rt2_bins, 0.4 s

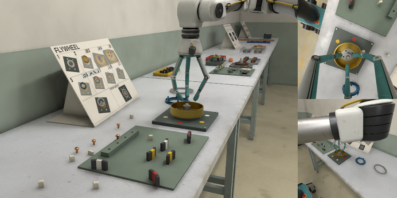R 508 -149 81, 0 0 -100, 99 -14 0, 41, tips 0 -26 200, 23 14 199, -23 14 199. Base. Camera 207 857 356, 39 -88 -26, -91 -41 0

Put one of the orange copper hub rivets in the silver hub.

0 128 128 129 127 127 128 195 128 128 128 128 128 128 128 128 128 128 128 128
